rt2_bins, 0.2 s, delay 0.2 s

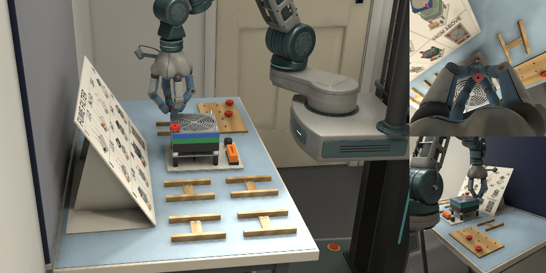R 526 74 133, 0 0 -100, -96 -28 0, 18, tips 0 -18 157, 19 0 157, 0 20 158, -19 0 157. Base. Camera 564 1417 696, -8 -90 -44, -100 9 1

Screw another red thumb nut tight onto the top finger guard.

0 128 128 126 128 128 84 249 128 128 128 128 128 128 128 128 128 128 128 128 128 128 128
